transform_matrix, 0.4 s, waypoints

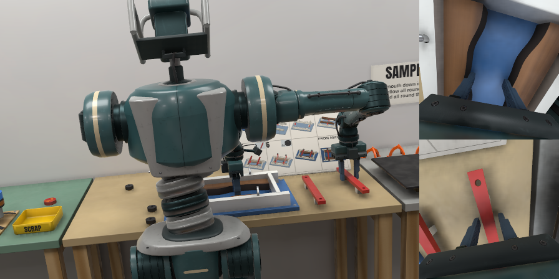R 348 -555 926, 0 0 -100, 6 -100 0, 40. L 296 -151 931, 0 0 -100, -100 0 0, 60. Base. Camera -1257 -45 1550, 96 -2 -26, -4 -99 -9
right matrix: 0.998 0.065 -0.001 0.348 0.065 -0.998 0.000 -0.555 -0.001 0.000 -1.000 0.926; gripper: 0.040
left matrix: 0.000 -1.000 -0.002 0.296 -1.000 0.000 0.002 -0.151 -0.002 0.002 -1.000 0.931; gripper: 0.060
base: 0.000 0.000 0.000

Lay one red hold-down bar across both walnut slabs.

right gripper: 0.000
left gripper: 0.047
